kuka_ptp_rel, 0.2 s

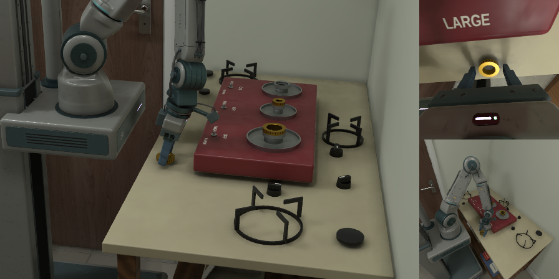R joints -16 33 -38 143 32 28 -51, 294 -99 841, -25 0 -97, -1 -100 0, 62. Torso joints 521. Base. Camera 597 -1652 1627, -11 90 -42, 99 14 3

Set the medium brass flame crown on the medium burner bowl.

PTP_REL {A1 0.02, A2 0.04, A3 0.00, A4 -0.01, A5 0.10, A6 0.03, A7 0.11}
GRIP(22.4)
